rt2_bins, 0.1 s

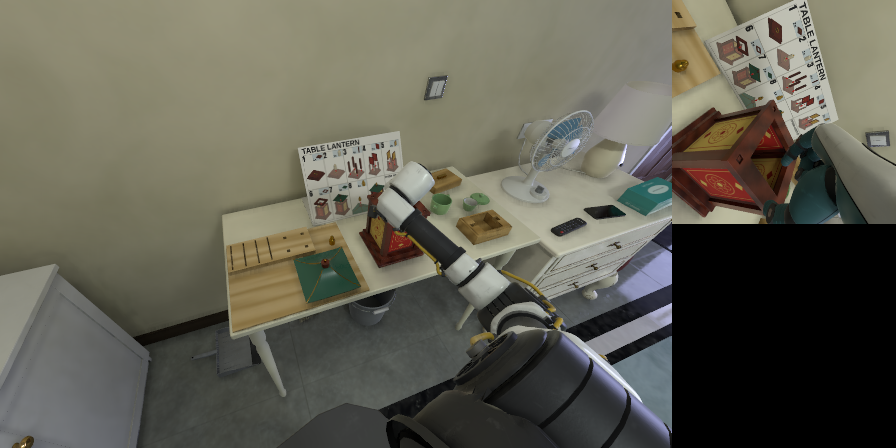R 456 -563 242, -8 -49 -87, 98 -19 2, 28, tips 15 17 124, 15 77 125, 6 43 74, -10 40 66, -22 39 59. Base. Head -34 43. Camera 59 -54 752, 60 -41 -69, -57 -82 0

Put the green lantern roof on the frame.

0 133 144 126 129 127 138 180 128 128 128 128 128 128 128 128 128 128 128 128 128 128 128 128 128 128 128 128
